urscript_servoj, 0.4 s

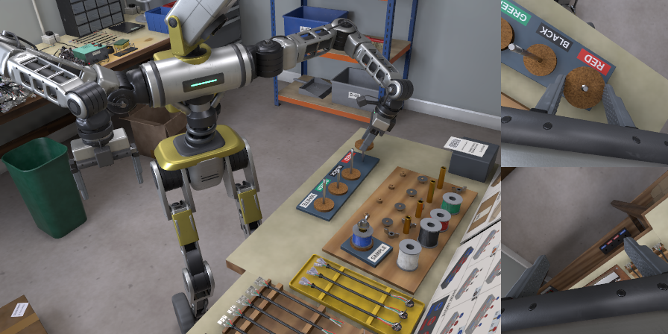R joints -13 127 21 118 -56 78 -145, 352 -305 291, 0 0 -100, 0 100 0, 110. L joints 84 105 -104 102 -75 88 -136, 208 480 89, -27 -31 -91, -76 65 0, 54. Torso joints 420. Base. Camera 1229 -304 868, -77 29 -56, 39 92 -7
servoj([-0.2306, 2.2194, 0.3708, 2.0520, -0.9697, 1.3570, -2.5278]) # right
rq_move(0) # right
servoj([1.4670, 1.8276, -1.8077, 1.7886, -1.3126, 1.5324, -2.3657]) # left
rq_move(130) # left
set_torso([0.420])
set_base([0.000, 0.000, 0.0000])

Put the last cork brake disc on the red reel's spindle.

servoj([1.4324, 1.7949, -1.8618, 1.7595, -1.3121, 1.4449, -2.3880]) # left
rq_move(153) # left
